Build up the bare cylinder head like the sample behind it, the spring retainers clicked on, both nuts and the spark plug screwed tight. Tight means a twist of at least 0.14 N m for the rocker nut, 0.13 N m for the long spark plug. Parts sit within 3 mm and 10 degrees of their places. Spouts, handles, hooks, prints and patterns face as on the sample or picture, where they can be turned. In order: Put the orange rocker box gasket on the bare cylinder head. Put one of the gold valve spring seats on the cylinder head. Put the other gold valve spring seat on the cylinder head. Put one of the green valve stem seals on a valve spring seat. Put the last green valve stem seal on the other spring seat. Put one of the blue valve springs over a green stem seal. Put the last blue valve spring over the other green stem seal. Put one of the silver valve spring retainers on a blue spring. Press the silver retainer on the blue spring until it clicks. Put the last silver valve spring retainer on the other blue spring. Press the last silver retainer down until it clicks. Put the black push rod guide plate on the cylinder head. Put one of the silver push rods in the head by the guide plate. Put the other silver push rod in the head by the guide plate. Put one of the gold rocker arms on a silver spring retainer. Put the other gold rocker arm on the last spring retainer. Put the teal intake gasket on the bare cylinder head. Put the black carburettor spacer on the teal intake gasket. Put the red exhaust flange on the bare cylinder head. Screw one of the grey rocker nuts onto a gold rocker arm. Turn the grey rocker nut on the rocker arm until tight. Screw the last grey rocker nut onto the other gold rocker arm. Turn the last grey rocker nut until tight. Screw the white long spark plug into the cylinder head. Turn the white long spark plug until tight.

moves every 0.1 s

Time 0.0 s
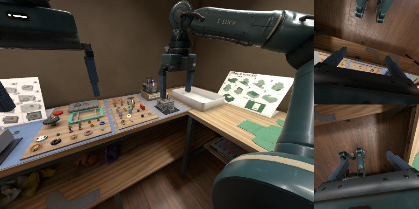C524 R515530340499600501583500556110e579494307 L452519294500600499417499444110e421478228 E466525

hold
R500499500 L500499500
R500495500e500495500 L500495500e500495500
R500489500e500489500 L500489500e500489500
R500483500e500483500 L500484500e500483500
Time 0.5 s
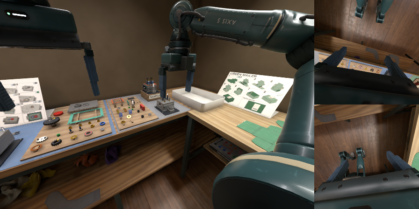C524 R515530340499600501583500556110e579494307 L452518294500600499417499444110e421478228 E466525

R500479500e500480500 L500480500e500480500
R500475500e499477499 L500475500e501478500
R500475500e499477499 L500474500e501478501
R500475500e499477499 L500475500e501478500
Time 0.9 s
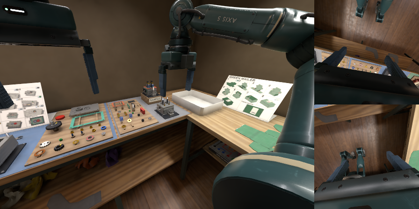C524 R515529340499600501583500556110e579494307 L452517294500600499417499444110e421478228 E466525

R500477500e500478500 L500478500e500478500
R500479500e500479500 L500479500e500478500
R500479500e500479500 L500478500e500479500
R500480500e500479500 L500479500e500479500
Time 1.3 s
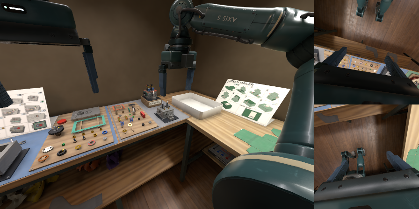C524 R515528340499600501583500556110e579494307 L452517294500600499417499444110e421478228 E466525

R500479500e500479500 L501479500e500479500
R500480500e500479500 L500480500e500479500
R500480500e500479500 L500480500e499479500
R500479500e500479500 L500479500e499479500
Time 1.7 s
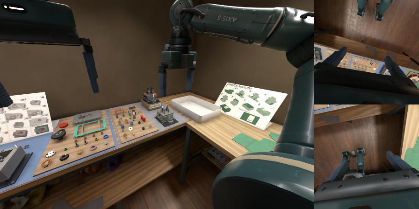C524 R515529340500600501583500556110e579494307 L452517294500600499417499444110e421478228 E466525

R500478500e500479500 L500478500e500479500
R500479500e500479500 L500479500e500479500
R500480500e500479500 L500480500e500479500
R500480500e500479500 L500480500e500479500
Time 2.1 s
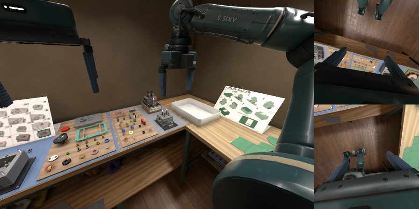C524 R515529340500600501583500556110e579494307 L452517294500600499417499444110e421478228 E466525

R500479500e500479500 L500479500e500479500
R500479500e500479500 L500479500e500479500
R500479500e500479500 L500479500e500479500
R500479500e500479500 L500480500e500479500
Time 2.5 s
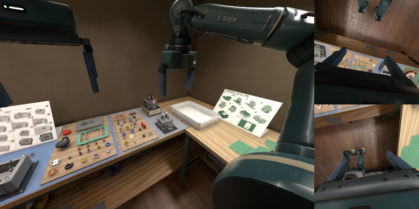C524 R515528340499600501583500556110e579494307 L452517294500600499417499444110e421478228 E466525

R500481500e501480501 L500481500e500479500
R500484500e502481501 L500484500e499479500
R500489500e502485501 L500489500e498483499
R500494500 L500494500
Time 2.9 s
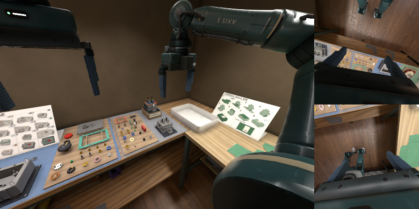C524 R515530340499600501583500556110e579494307 L452519294500600499417499444110e421478228 E466525

hold
hold
hold
hold
B501500498
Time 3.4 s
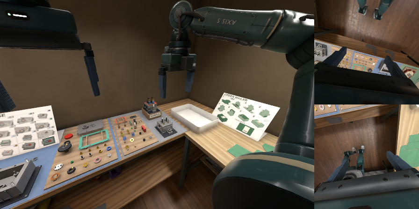C524 R515530340499600501583500556110e579494307 L452519294500600499417499444110e421478228 E466525

R500500500 B504501490
B510501475
B516502459
B522503445
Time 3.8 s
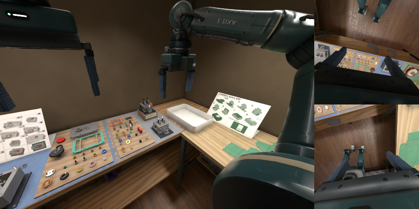C524 R515530340500600501583500556110e579494308 L452518294500600500417500444110e421478228 E466525

B526503435
B529503428
B530503426
B529503428
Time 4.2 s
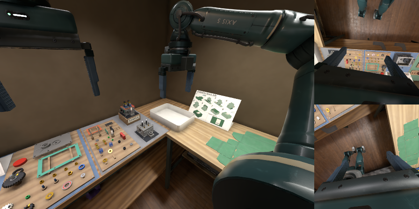C524 R515530340499600501583500556110e581494306 L452519294500600499417499444110e420478231 E466525

L500500500 B527503433
B523502442
B518502454
B512501469
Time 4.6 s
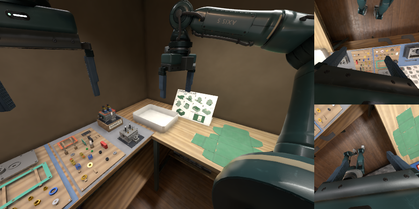C525 R515530340499600501583500556110e580494307 L452519294500600499417499444110e421478227 E466525

B506501485
B503502490
B506505482
B512508465
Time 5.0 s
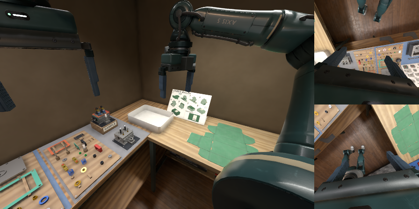C524 R515530340499600501583500556110e579494307 L452519294500600499417499444110e420478229 E466525

B518512450
B522514438
B525516430
B527517426
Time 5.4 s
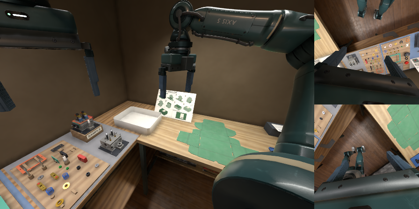C524 R515530340499600501583500556110e579494308 L452519294500600499417499444110e421478228 E466525

B527517427
B525515431
B521513441
B516510453
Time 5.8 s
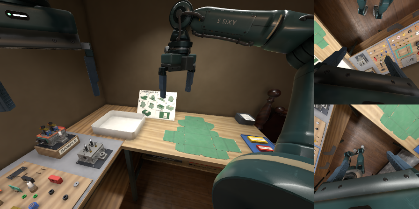C524 R515530340499600501583500556110e580494306 L452519294500600499417499444110e420478230 E466525

B511507468
B505504484
B502503491
B503506483
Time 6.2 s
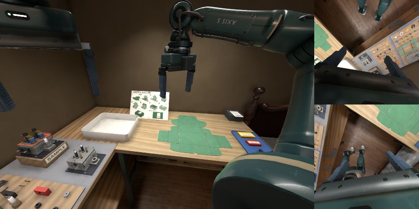C524 R515530340499600501583500556110e579494307 L452519294500600499417499444110e421478228 E466525

B507512466
B511517450
B514521439
B515524431
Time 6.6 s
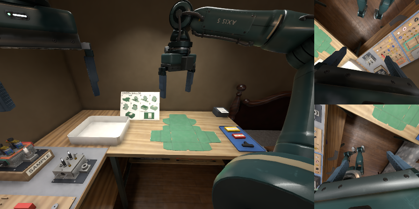C524 R515530340499600501583500556110e579494307 L452519294500600499417499444110e421478228 E466525

B516525426
B516525426
B516523430
B514521438
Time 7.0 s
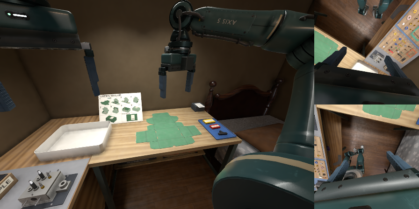C524 R515530340499600501583500556110e579494307 L452519294500600499417499444110e421478228 E466525

B511517449
B507512463
B504507478
hold
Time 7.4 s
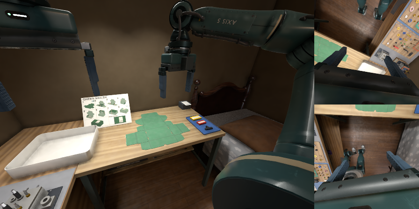C524 R515530340499600501583500556110e579494307 L452519294500600499417499444110e421478228 E466525

hold
hold
hold
hold
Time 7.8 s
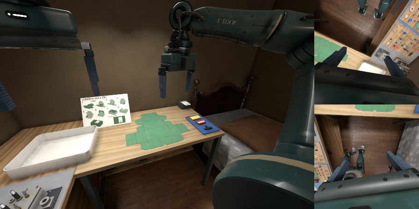C524 R515530340499600501583500556110e579494307 L452519294500600499417499444110e421478228 E466525

E501500
E513503
E538509
E570517
E603525
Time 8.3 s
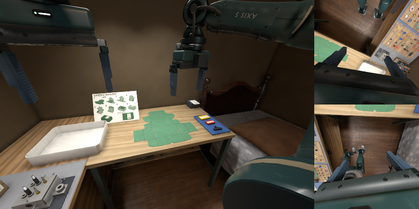C526 R528529337500600501589500545110e588494297 L461518299500600499411499455110e421478237 E473526

E630531
E648536
E655537
E649536
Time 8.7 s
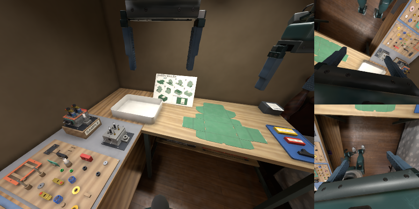C533 R576527310500600501600500498110e611491246 L499515309499600500400499502110e435475272 E501533

E633532
E607526
E573518
hold
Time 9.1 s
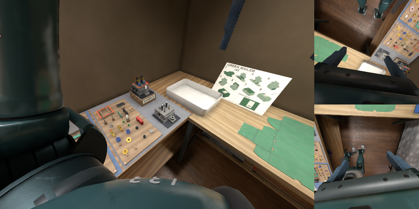C541 R608524254500600501582500443110e602488182 L544512295499600500418499557110e470472300 E535541

hold
hold
hold
hold
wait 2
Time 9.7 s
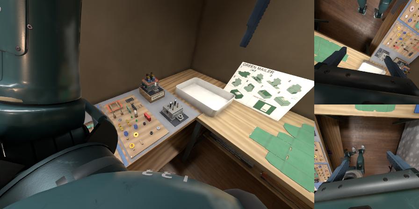C542 R610523247500600501579500438110e599488176 L547512293499600500421499562110e474471302 E538542

L496504503500497500500
L490508508500494500500
L481515516500489500500
L473522523500483500500
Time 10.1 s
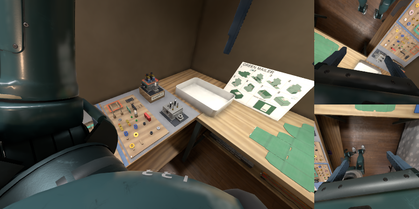C542 R610523247500600501579500438110e599488176 L542517297499600500415499552110e469472305 E538542

L467527528500479500500e463507522
L464529530500478500500e462514528
L463530531500477500500e462519529
L463530531500477500500e462522527
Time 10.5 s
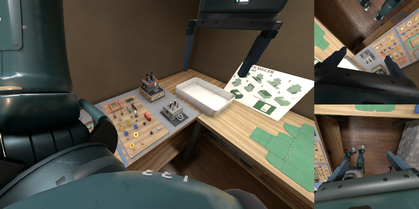C542 R610523247500600501579500438110e599487176 L527529310500600500402500522110e454477315 E538542

L463530530500477500500e462523523
L463530530500478500500e463526522
L463529530500478501500e464529519
L463530531499477501500e464533518
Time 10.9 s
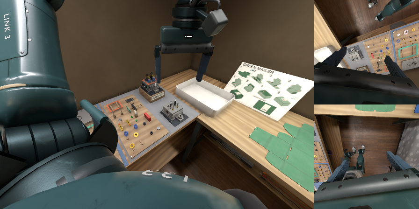C542 R610523247500600501579500438110e599487176 L511541322500600500401499490110e438488325 E538542

L464530531500477500500e464535515
L463530531500477500500e464538512
L463530530500477500500e465539508
L463530531500477501500
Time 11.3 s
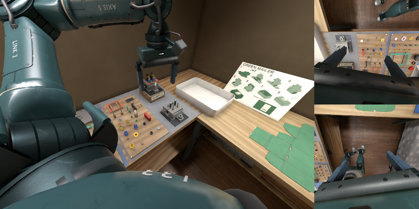C542 R610523247500600501579500438110e599488176 L498552333500600499408500461110e423503330 E538542

L463529531500477501500
L463530530500477501500e469540498
L463530530500477500500
L463530531500478500500
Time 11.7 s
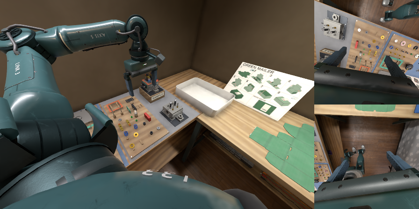C542 R610523247500600501579500438110e599488176 L483565346500600499426499433110e410520329 E538542

L463530531500478500500
L463530530501477501500
L463530530501477501500
L463530530500477500500
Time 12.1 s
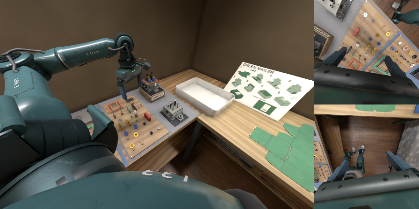C542 R610523247500600501579500438110e599488176 L467577359500600499451499413110e401532324 E538542

L463530531500477500500
L463529531500477500500
L464529531501478500500
L463530530501477501500
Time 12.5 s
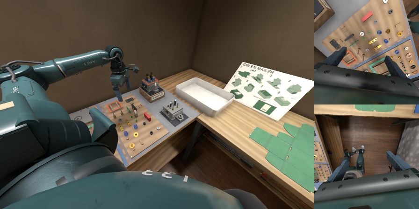C542 R610523247500600501579500438110e599488176 L450591373501600499486499401110e397539320 E538542

L463530530500478501500
L463530531500477500500
L464529531501477500500
L464529531501477500500
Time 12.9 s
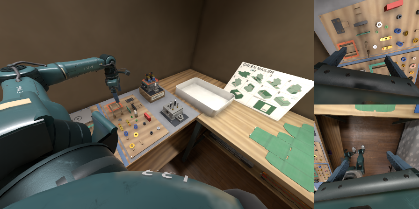C542 R610523247500600501579500438110e599488176 L434604386500600499520499402110e397540320 E538542

L464529531500478500500
Re500500500 L464529531500478500500e516498516
L464530531501477500500
L465534530501477500500
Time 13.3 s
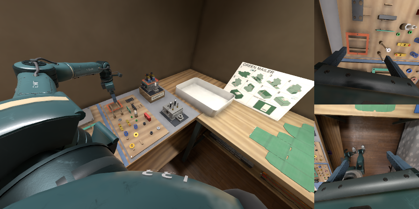C542 R610523247500600501579500438110e599488176 L419617398501600499550499414110e403538327 E538542

L475538523501484500500
L488540513501492500500
L497533506
L500521502
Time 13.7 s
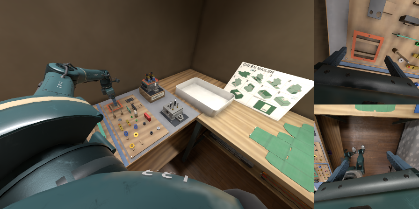C542 R610523247500600501579500438110e599488176 L414630403501600499560499420110e414544334 E538542

L501510501
hold
L501500500500500501500
hold
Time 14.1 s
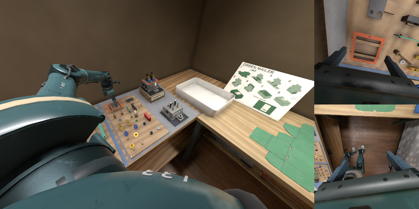C542 R610523247500600501579500438110e599488176 L414633403500600500560500420110e415545335 E538542

hold
L499503500
L499506500
L499511500
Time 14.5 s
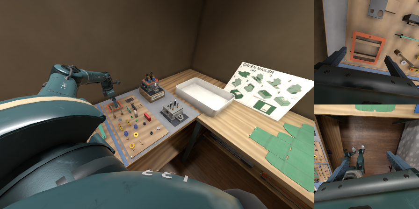C542 R610523247500600501579500438110e599488176 L414634403500600500560500420110e416546335 E538542

L499515499500501501500
L498516499
L499514499
L499510500
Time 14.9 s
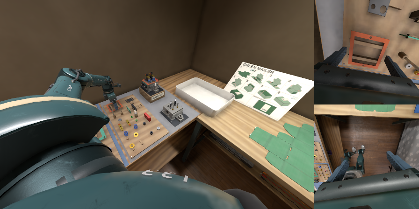C542 R610523247500600501579500438110e599488176 L413640402499600500559500419110e418549336 E538542

L500507500
hold
L500502500
hold
